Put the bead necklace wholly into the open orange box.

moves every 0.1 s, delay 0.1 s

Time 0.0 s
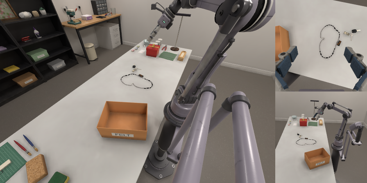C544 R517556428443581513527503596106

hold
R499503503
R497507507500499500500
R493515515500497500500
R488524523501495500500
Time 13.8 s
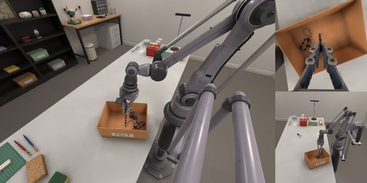C544 R482618335484598487411491544007

R476540496500498498500
R475538496500498499500
R476533497500498499500
R479527497500498499500
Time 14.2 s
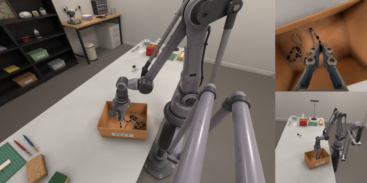C544 R471635334486598486409493541006

R484520497
R489513498500499501500
R494506499500500502500
R497502500500500502500
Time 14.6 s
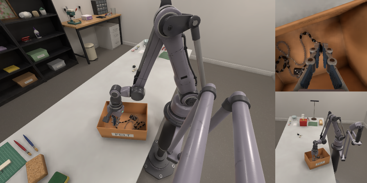C544 R465644333487598486408494539006

hold
hold
R500500500
R500500500500500500534
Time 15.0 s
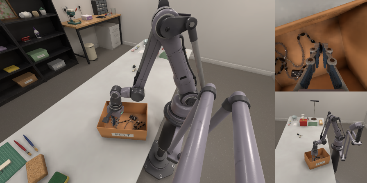C544 R464645333485598486408492539006

hold
hold
hold
hold
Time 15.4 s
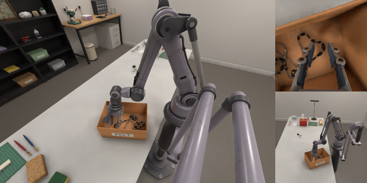C544 R464645333485598486408492539041

hold
R501497501
R502492502500501500500
R505482504500502500500
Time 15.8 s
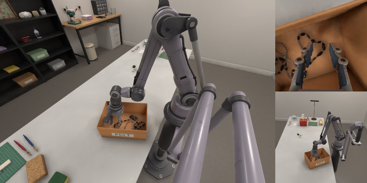C544 R464645333485598486408492539040

R509470508500503500500
R514460512500504500500
R518455516500506501500
R521454520500508501540
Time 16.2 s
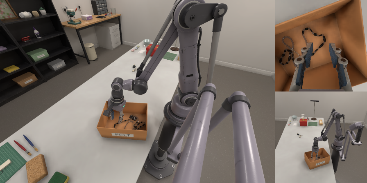C544 R467633336485598486410492543040

R524456523500509500540
R525461523500510500540
R525468522500510500540
R521477519501509500524
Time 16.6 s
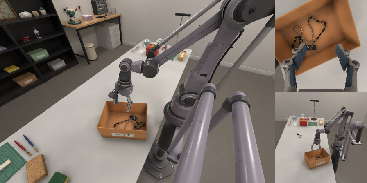C544 R477614345483598488416492554082

R514485513501507500500
R508492508
R503497503500502500500
hold
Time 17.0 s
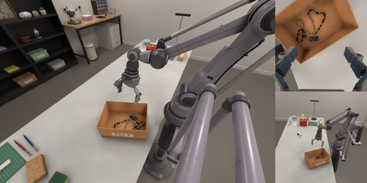C544 R484607351482598490422491562106

R500500500
hold
hold
hold
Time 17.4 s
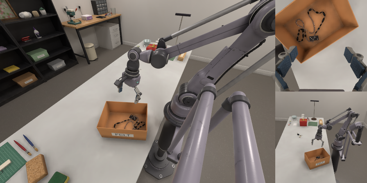C544 R484606351482598490422491562106

hold
hold
hold
hold
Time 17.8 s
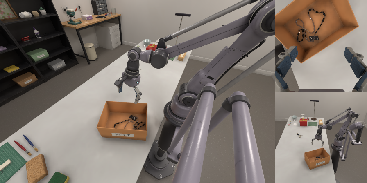C544 R484607351482598491422491562106

done
